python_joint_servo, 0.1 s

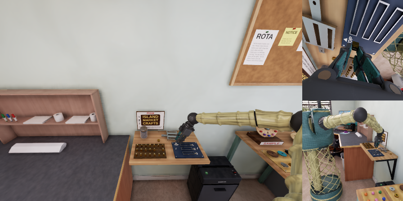R joints 125 67 35 106 -63 -51 -55, 684 -413 84, 9 36 -93, -97 26 1, 17. Torso joints 716. Base. Camera 139 -26 728, 88 -24 -41, -26 -96 0
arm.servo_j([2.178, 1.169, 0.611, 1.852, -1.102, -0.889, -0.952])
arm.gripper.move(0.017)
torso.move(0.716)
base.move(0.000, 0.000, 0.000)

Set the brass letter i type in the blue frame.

arm.servo_j([2.195, 1.219, 0.590, 1.804, -1.090, -0.934, -1.038])
arm.gripper.move(0.009)
